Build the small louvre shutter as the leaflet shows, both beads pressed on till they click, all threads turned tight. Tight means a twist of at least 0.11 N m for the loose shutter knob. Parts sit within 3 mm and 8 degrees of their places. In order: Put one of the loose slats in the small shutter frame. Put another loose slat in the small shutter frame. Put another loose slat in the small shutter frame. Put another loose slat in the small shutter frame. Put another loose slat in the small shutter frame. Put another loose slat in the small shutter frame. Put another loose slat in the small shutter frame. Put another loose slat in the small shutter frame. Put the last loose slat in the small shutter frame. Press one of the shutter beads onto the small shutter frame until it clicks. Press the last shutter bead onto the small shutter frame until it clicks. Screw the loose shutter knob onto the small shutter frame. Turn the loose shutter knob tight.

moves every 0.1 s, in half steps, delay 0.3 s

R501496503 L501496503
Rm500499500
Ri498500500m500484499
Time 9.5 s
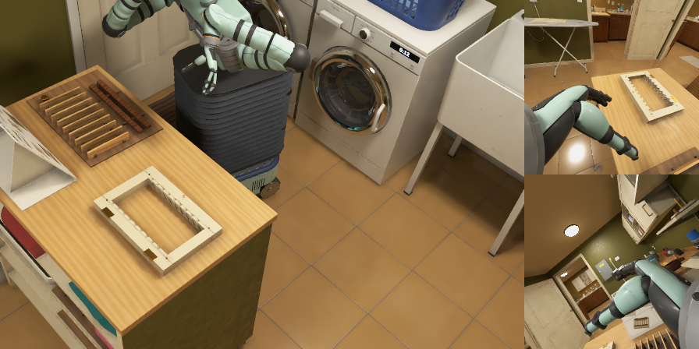C548 R421774680531496405408473471081t513490603i518589604m503590605e394846742 L476811626438569462430475567081t513510603i518411604m503411605e555795645

Ri496500500m500463488
Ri496500500m501452468
Ri497500500m502463463
Rm501483472
Rm501496487
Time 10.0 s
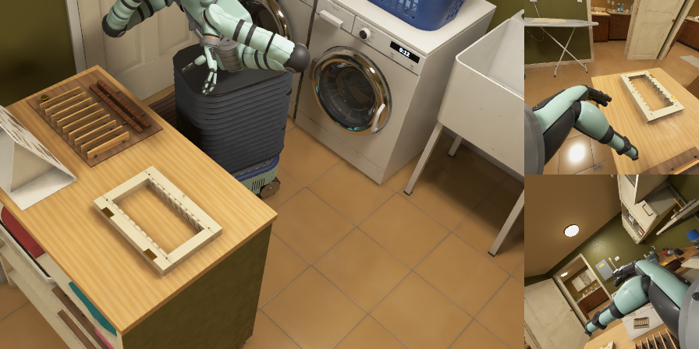C548 R421774680531496405408474471074t513490603i515589604m503563600e394846742 L476811626439569462430475567081t513510603i518411604m503411605e555795645

Rm500498494
Rm500500496
Rm500500497 B500502500
B501508500
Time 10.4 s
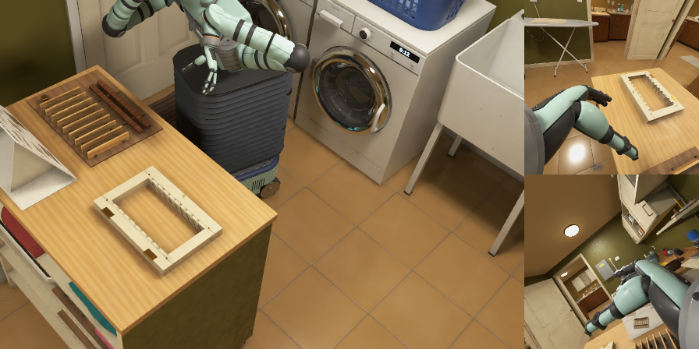C548 R421774680531496405408474471061t513490603i513589604m505537566e394846742 L476811626439569462430475567081t513510603i518411604m503411605e555795645

R503498502 B501516501
B502524502
B502532502
B503540502
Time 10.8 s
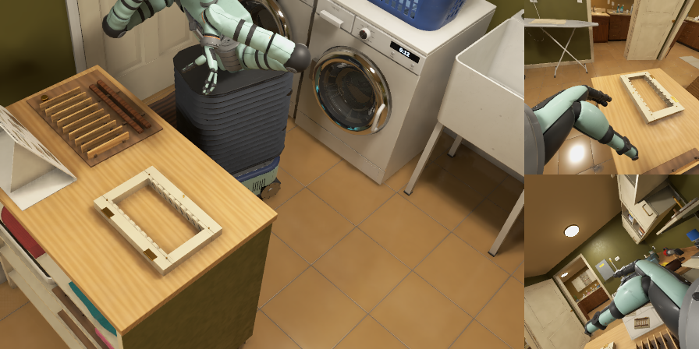C548 R422774679531495405408474471061t513489603i513589604m505537563e394846740 L477811625439569462430475567081t513510603i518411604m503411605e556795644

B503546503
B504552503
B504557504
B504562504
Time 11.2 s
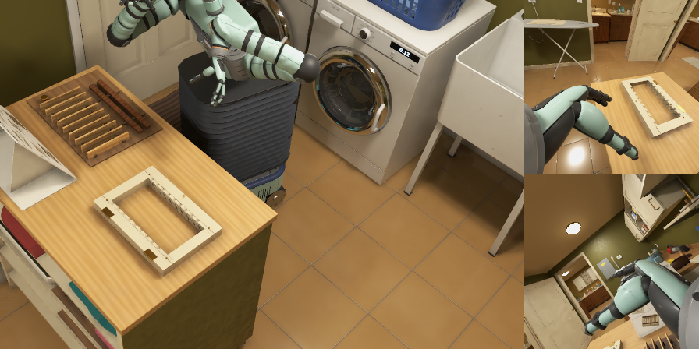C548 R429774664532496405408474470061t513489603i513589604m505537563e400846727 L484811610439569461430475567081t513510603i518411604m503411605e563795632

B504565504
L504498500 B505568504
B505570504
B505570504
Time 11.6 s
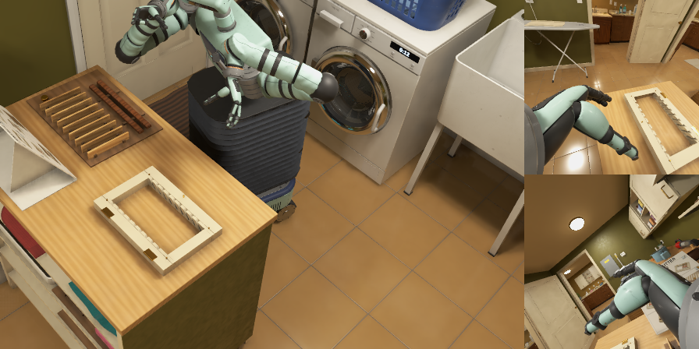C548 R442774640533496406409474469061t513489603i513589604m505537563e412846704 L498811587439569461429475566081t513510603i518411604m503411605e575795610

B505569504
B505568504
B504566504
B504563504
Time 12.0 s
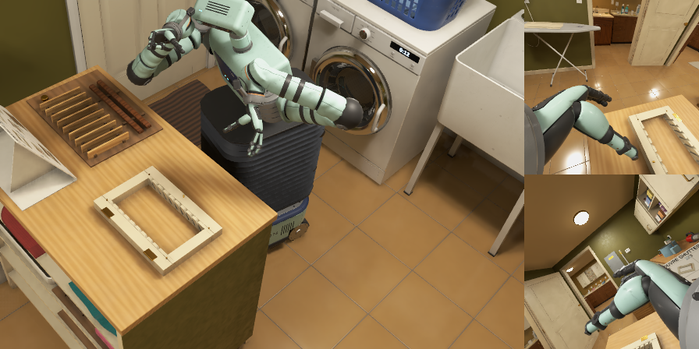C548 R457774611534496406409474468061t513489603i513589604m505537563e426846676 L514811559440569460428475565081t513510603i518411604m503411605e591795584

B504559504
B504554504
B504548503
B503541502
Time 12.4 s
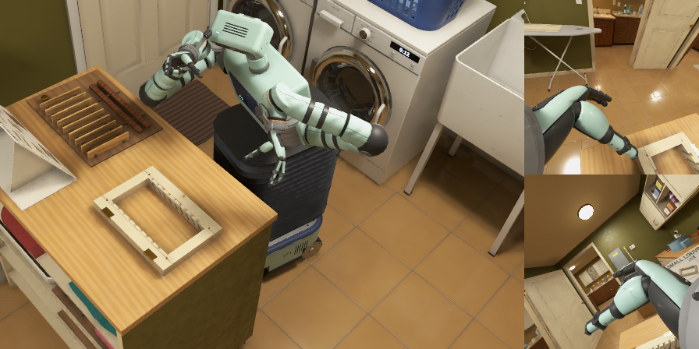C548 R472774585535496407409473467061t513489603i513589604m505537563e440846649 L529811534440569459428475564081t513510603i518411604m503411605e606795559

B502534502
B502527502
B501519501
B501511501
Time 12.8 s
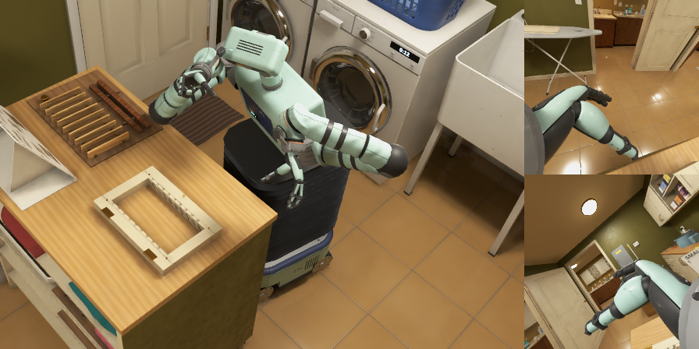C548 R482774567536496407410474466061t513489603i513589604m505537563e451846629 L540811515441569459427475564081t513510603i518411604m503411605e617795540

hold
hold
hold
hold
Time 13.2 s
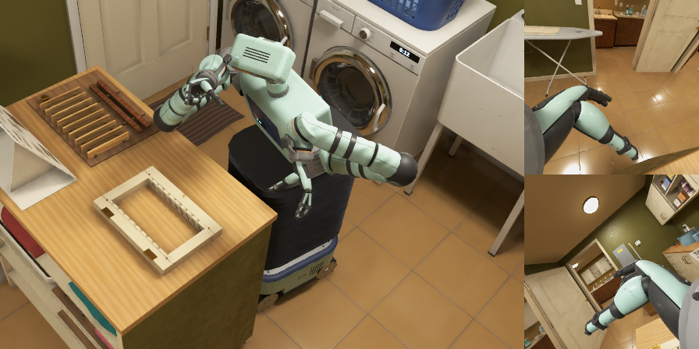C548 R486774560537496407410473466061t513489603i513589604m505537563e455846621 L544811509441569459427475563081t513510603i518411604m503411605e622795533

hold
hold
hold
hold
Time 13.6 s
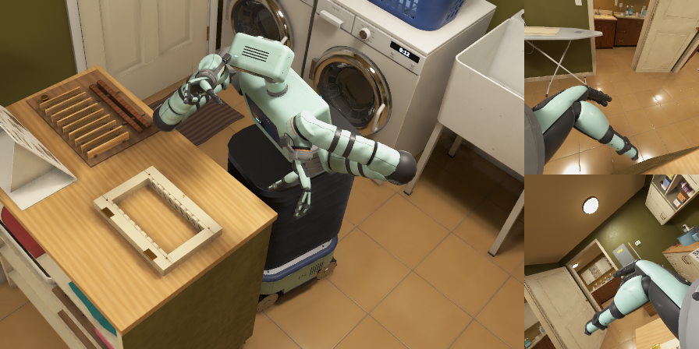C548 R486774561537496407410474466061t513489603i513589604m505537563e455846620 L544811510441569459427475563081t513510603i518411604m503411605e622795533

hold
R498494503500502504500
R492490502496506514500
R484484502493512526500
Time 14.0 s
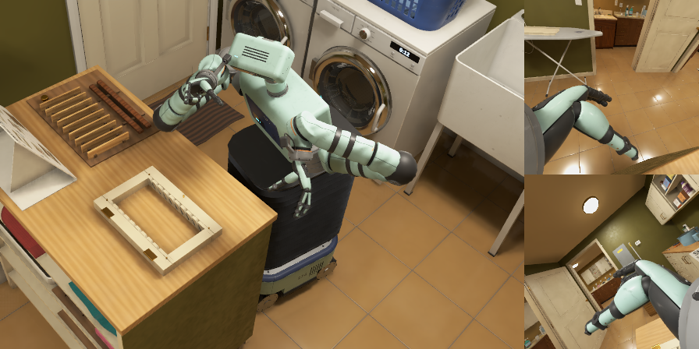C548 R486774561537496407410474466061t513489603i513589604m505537563e455846620 L544811510441569459427475563081t513510603i518411604m503411605e622795533

R479480503491518537500e476494523
R473474504487524549500e473494528
R468468505485532564500e466488538
R466464509485540578500e460482548
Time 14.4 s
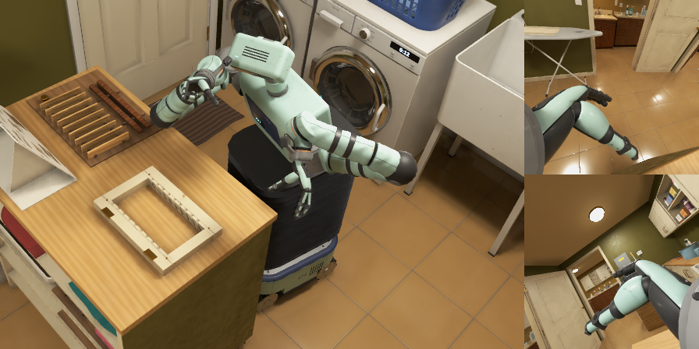C548 R483772560531498405413460473061t513489603i513589604m505537563e452845623 L544811509441569459427475563081t513510603i518411604m503411605e622795533

R465464513488548592500e456480557
R466468516488558607500e455476566
R470474517491566621500e455474573
R474486514495574633500e458470580
